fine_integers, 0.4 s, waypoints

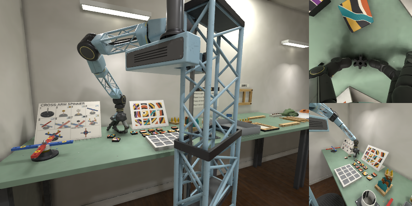R 682 -24 2, 0 -1 -100, 97 24 0, 45, tips 0 -35 158, 30 124 157, 0 33 160, -30 125 157. Base. Camera -340 553 392, 72 -68 -12, -69 -73 0
68230,-2401,238,19306,24721,-43,4452,0,-3515,15770,3034,12429,15726,0,3267,16007,-3034,12472,15702,0,0,0

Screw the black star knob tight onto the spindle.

68234,-2405,245,19306,24721,-45,3010,0,-2815,15770,3034,12435,15720,0,2504,16003,-3034,12470,15714,-1,0,0
